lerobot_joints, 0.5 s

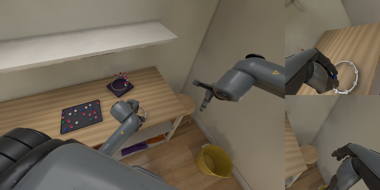R joints 70 70 -65 118 -125 81 -98, 520 -145 1074, 0 0 -100, 96 -28 0, 96, tips 17 -13 122, 29 106 123, 6 107 125, -18 107 121. L joints -23 13 -27 133 -18 -75 32, 407 189 922, 1 0 -100, -99 -16 -1, 8, tips 16 -33 124, 24 -58 125, 6 -58 124, -13 -41 60. Torso joints 751. Camera 121 27 1500, 58 23 -78, 36 -93 0
{"right_j1.pos": 69.7, "right_j2.pos": 70.5, "right_j3.pos": -65.1, "right_j4.pos": 118.5, "right_j5.pos": -125.3, "right_j6.pos": 81.3, "right_j7.pos": -97.7, "right_grip.pos": 100, "right_thumb_x.pos": 16.9, "right_thumb_y.pos": -12.7, "right_thumb_z.pos": 121.9, "right_index_x.pos": 29.1, "right_index_y.pos": 106.0, "right_index_z.pos": 123.5, "right_middle_x.pos": 5.6, "right_middle_y.pos": 107.0, "right_middle_z.pos": 124.6, "right_ring_x.pos": -18.0, "right_ring_y.pos": 106.8, "right_ring_z.pos": 121.1, "left_j1.pos": -22.6, "left_j2.pos": 12.7, "left_j3.pos": -27.5, "left_j4.pos": 132.8, "left_j5.pos": -18.4, "left_j6.pos": -75.4, "left_j7.pos": 32.5, "left_grip.pos": 9, "left_thumb_x.pos": 15.9, "left_thumb_y.pos": -33.2, "left_thumb_z.pos": 123.8, "left_index_x.pos": 24.5, "left_index_y.pos": -58.1, "left_index_z.pos": 125.2, "left_middle_x.pos": 5.6, "left_middle_y.pos": -58.1, "left_middle_z.pos": 124.0, "left_ring_x.pos": -13.3, "left_ring_y.pos": -41.2, "left_ring_z.pos": 59.9, "t1.pos": 751.0}

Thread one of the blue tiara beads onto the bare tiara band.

{"right_j1.pos": 69.7, "right_j2.pos": 70.5, "right_j3.pos": -65.1, "right_j4.pos": 118.4, "right_j5.pos": -125.3, "right_j6.pos": 81.2, "right_j7.pos": -97.7, "right_grip.pos": 100, "right_thumb_x.pos": 16.8, "right_thumb_y.pos": -12.7, "right_thumb_z.pos": 121.9, "right_index_x.pos": 29.1, "right_index_y.pos": 105.9, "right_index_z.pos": 123.5, "right_middle_x.pos": 5.6, "right_middle_y.pos": 107.0, "right_middle_z.pos": 124.6, "right_ring_x.pos": -18.0, "right_ring_y.pos": 106.8, "right_ring_z.pos": 121.1, "left_j1.pos": -19.3, "left_j2.pos": 13.1, "left_j3.pos": -31.5, "left_j4.pos": 129.3, "left_j5.pos": -21.2, "left_j6.pos": -76.4, "left_j7.pos": 37.8, "left_grip.pos": 0, "left_thumb_x.pos": 17.1, "left_thumb_y.pos": -40.9, "left_thumb_z.pos": 121.7, "left_index_x.pos": 24.4, "left_index_y.pos": -52.8, "left_index_z.pos": 123.6, "left_middle_x.pos": 5.6, "left_middle_y.pos": -56.7, "left_middle_z.pos": 124.0, "left_ring_x.pos": -13.2, "left_ring_y.pos": -40.7, "left_ring_z.pos": 60.2, "t1.pos": 751.2}
